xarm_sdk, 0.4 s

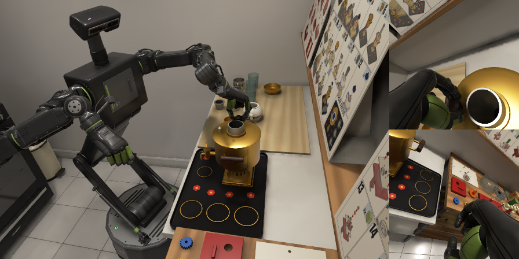R 392 -302 256, 0 0 -100, 100 0 0, 8, tips 17 31 106, 18 64 108, 7 43 74, -10 41 66, -22 39 60. L 608 93 249, -1 -1 -100, -68 -73 2, 21, tips 15 -30 124, 24 -62 126, 6 -68 126, -10 -40 66, -21 -39 59. Base. Camera 1024 -708 827, -51 65 -56, 83 55 -12
right.set_servo_cartesian([392.3, -301.6, 256.1, -179.8, 0.0, 90.2])
right.set_gripper_position(66)
right.move_thumb(17.5, 30.8, 106.2)
right.move_index(17.6, 63.6, 107.8)
right.move_middle(6.6, 43.0, 73.9)
right.move_ring(-10.2, 40.5, 66.1)
right.move_little(-21.7, 38.8, 59.5)
left.set_servo_cartesian([607.9, 92.8, 249.5, 179.0, 0.1, -43.2])
left.set_gripper_position(183)
left.move_thumb(15.0, -29.8, 124.3)
left.move_index(23.8, -62.5, 125.6)
left.move_middle(6.0, -68.3, 126.0)
left.move_ring(-9.7, -40.1, 65.9)
left.move_little(-21.1, -38.8, 59.4)
base.move(0.0, 0.0, 0.0)

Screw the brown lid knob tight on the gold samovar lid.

right.set_servo_cartesian([391.6, -300.7, 256.6, -179.8, 0.0, 90.2])
right.set_gripper_position(68)
right.move_thumb(16.8, 30.7, 106.9)
right.move_index(17.6, 63.5, 107.7)
right.move_middle(6.6, 43.0, 74.1)
right.move_ring(-10.2, 40.6, 66.3)
right.move_little(-21.5, 38.8, 59.5)
left.set_servo_cartesian([605.2, 93.4, 249.4, 178.8, 0.5, -66.8])
left.set_gripper_position(35)
left.move_thumb(15.4, -36.2, 123.2)
left.move_index(23.6, -59.0, 124.5)
left.move_middle(6.0, -63.0, 124.4)
left.move_ring(-9.7, -40.1, 63.9)
left.move_little(-20.1, -38.8, 56.6)
base.move(0.0, -0.1, 0.0)
